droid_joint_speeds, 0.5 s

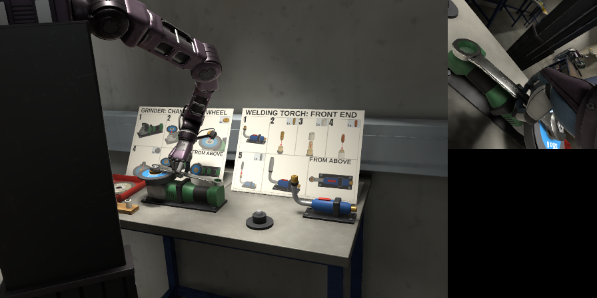R joints 40 59 -86 66 -66 69 27, 299 -340 90, 8 10 -99, -79 61 0, 10, tips 15 23 90, 15 54 91, 6 37 53, -9 36 47, -18 35 43. Torso joints 941. Base. Camera -940 -122 550, 92 -27 -29, -30 -95 -7

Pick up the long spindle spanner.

[-0.03, 0.00, 0.02, -0.01, 0.02, -0.03, -0.06, 1.00, 0.000, -0.009, 0.004, -0.001, 0.009, 0.004, 0.000, 0.000, 0.000, 0.000, 0.000, 0.000, 0.000, 0.000, 0.000, 0.000, 0.000, 0.000, 0.000]
